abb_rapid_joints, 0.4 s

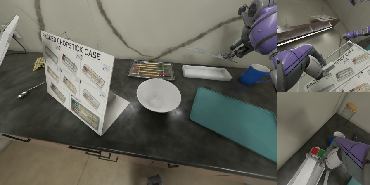R joints 100 61 -33 57 36 -105 85, 525 -614 303, 23 21 -95, -24 -93 -26, 0, tips 16 38 124, 16 55 125, 6 45 63, -10 43 56. L joints 91 48 -5 77 115 -91 -42, 538 281 482, 24 -61 -76, -27 70 -65, 7, tips 16 -33 124, 21 -55 125, 4 -55 124, -12 -54 121. Torso joints 371. Base. Head -14 49. Camera 180 -19 556, 64 -16 -75, -25 -97 0
T_ROB_R: MoveAbsJ [99.6,60.7,-32.6,57.5,35.6,-105.0,85.0], vmax, fine, tool0;
T_ROB_R: g_MoveTo 0.0;
T_ROB_R: Set_thumb [16.2,38.1,124.0];
T_ROB_R: Set_index [16.1,55.3,125.3];
T_ROB_R: Set_middle [6.2,45.4,62.8];
T_ROB_R: Set_ring [-10.1,43.3,55.9];
T_ROB_L: MoveAbsJ [91.0,48.5,-5.2,76.8,114.7,-91.2,-41.6], vmax, fine, tool0;
T_ROB_L: g_MoveTo 7.1;
T_ROB_L: Set_thumb [15.6,-33.0,124.4];
T_ROB_L: Set_index [21.2,-55.4,125.1];
T_ROB_L: Set_middle [4.2,-54.8,124.4];
T_ROB_L: Set_ring [-11.8,-53.8,120.8];
Set_torso [371.0];
Set_base [0.0,0.0,0.0];
Set_head [-14.4,48.7];

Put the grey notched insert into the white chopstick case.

T_ROB_R: MoveAbsJ [91.3,62.5,-29.6,58.4,36.5,-104.0,95.5], vmax, fine, tool0;
T_ROB_R: Set_thumb [18.2,57.1,117.0];
T_ROB_R: Set_index [19.0,38.9,118.4];
T_ROB_R: Set_middle [6.2,44.6,63.2];
T_ROB_R: Set_ring [-10.1,43.3,56.0];
T_ROB_L: MoveAbsJ [91.0,48.5,-5.2,76.7,114.7,-91.2,-41.6], vmax, fine, tool0;
T_ROB_L: g_MoveTo 0.0;
T_ROB_L: Set_thumb [14.8,-49.1,119.4];
T_ROB_L: Set_index [20.4,-45.5,121.1];
T_ROB_L: Set_middle [4.6,-49.7,121.8];
T_ROB_L: Set_ring [-12.4,-52.5,120.3];
Set_head [-14.3,48.7];
